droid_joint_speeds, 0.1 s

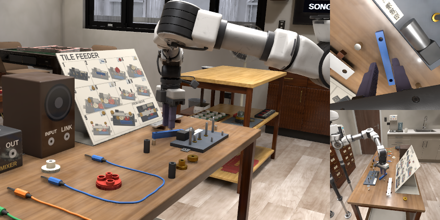R joints -22 103 106 99 79 73 55, 712 -218 45, 0 0 -100, -79 61 0, 26. Torso joints 617. Base. Camera 275 961 373, 35 -91 -22, -93 -37 5

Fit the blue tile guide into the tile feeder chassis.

[-0.01, -0.08, 0.09, 0.03, 0.10, -0.08, -0.03, 0.76, 0.000, 0.000, 0.000, 0.00]
